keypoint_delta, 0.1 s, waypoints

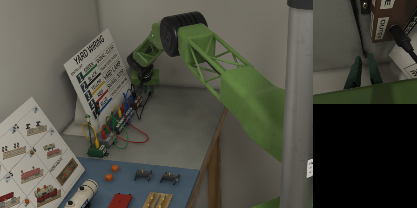R -90 925 2029, 6 84 54, -99 0 11, 18. Base. Camera 945, -3 44 90, 100 7 0

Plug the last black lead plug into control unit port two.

R501516512499500502499500502 B500500499
